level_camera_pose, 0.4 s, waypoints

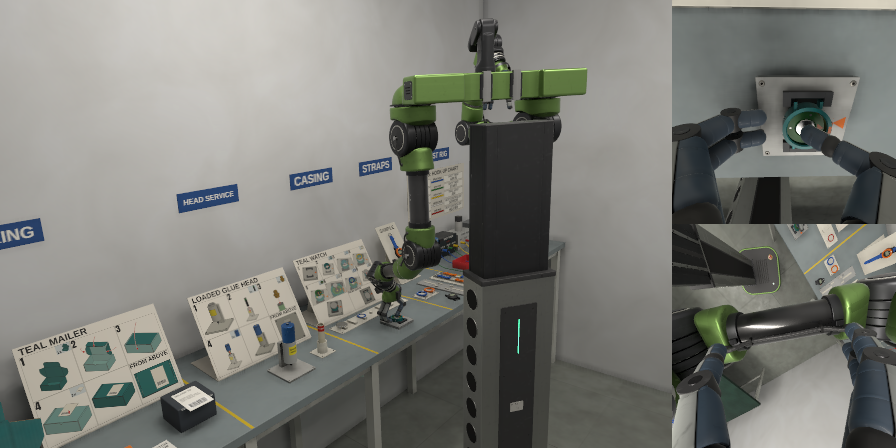R 597 21 1871, 0 100 0, -24 0 97, 126, tips 0 -75 146, 12 74 147, -12 74 147. L 184 853 1882, 1 100 2, 76 -2 65, 32, tips 0 25 126, 12 -25 130, -12 -25 130. Base. Camera 1673, -1 23 97, 100 6 0
R649505718500600500476500597126t500500500i500500500m500500500 L546713721501600502576498565032t500500500i500500500m500500500 B500500500

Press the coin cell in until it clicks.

L546713720500600500576499565035t500503505
